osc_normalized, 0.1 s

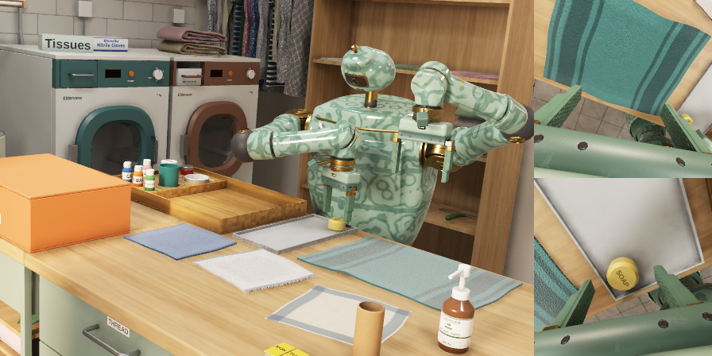R 373 39 54, 0 0 -100, -46 -89 0, 83. L 516 297 234, 1 1 -100, -4 -100 -1, 110. Base. Camera 2022 754 545, -85 -48 -22, -51 86 8

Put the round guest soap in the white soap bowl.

[0.000, 0.001, -0.051, 0.000, 0.000, 0.000, -0.44, 0.000, 0.000, 0.000, 0.000, 0.000, 0.000, -1.00, 0.000, 0.000, 0.000]
